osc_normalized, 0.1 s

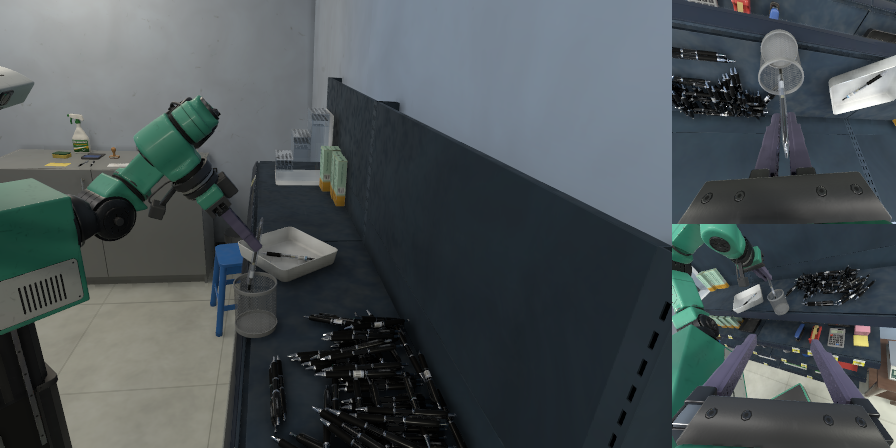R 310 -79 251, 18 85 -50, 82 -41 -39, 80. L 373 311 181, 29 51 -81, -87 50 0, 10. Camera 897 -178 511, -53 76 -38, 80 59 5

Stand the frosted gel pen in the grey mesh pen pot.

[0.000, 0.000, 0.000, 0.000, 0.000, 0.000, -1.00, -0.002, -0.002, -0.103, 0.000, 0.000, 0.000, 1.00]
